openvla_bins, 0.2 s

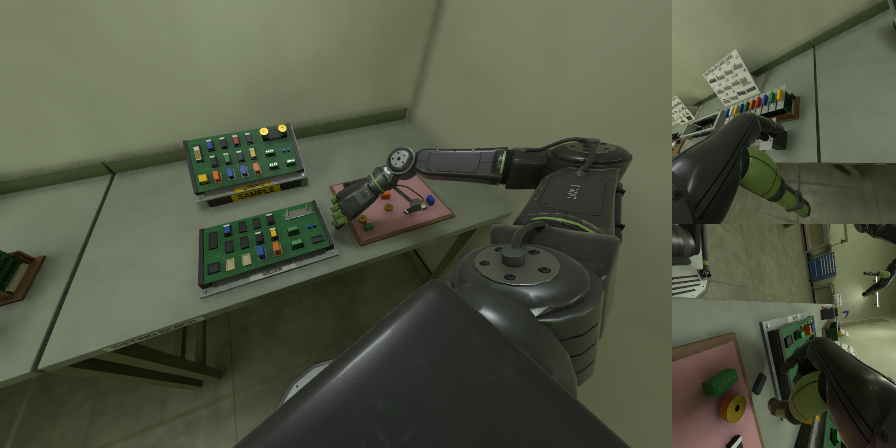R 16 -21 649, -42 26 87, -67 55 -49, 24, tips 15 19 125, 15 74 126, 7 43 74, -10 40 66, -21 39 59. L -553 140 223, 1 64 77, 74 51 -43, 96, tips 15 12 123, 21 -106 124, 4 -106 125, -13 -107 122, -28 -104 102. Base. Head -36 51. Camera 524, 0 -63 -77

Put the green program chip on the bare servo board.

127 131 134 130 128 125 65 128 128 128 128 128 128 128 128 128 128 128 128 128 128 128 128 128 128 128 128 128 255 128 128 128 128 128 128 128 128 128 128 128 128 128 128 128 128 128 128 128 128
